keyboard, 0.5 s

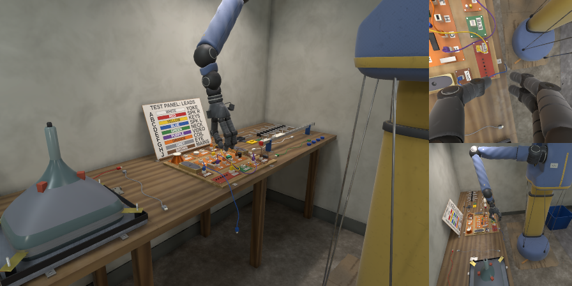R 42 329 1062, 20 98 -8, 53 -18 -83, 35, tips 0 -30 176, 15 28 178, -15 28 178. Base. Camera 1232, 0 29 96, 100 0 0

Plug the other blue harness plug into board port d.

> d41 f39 s34 i7 e34 j3
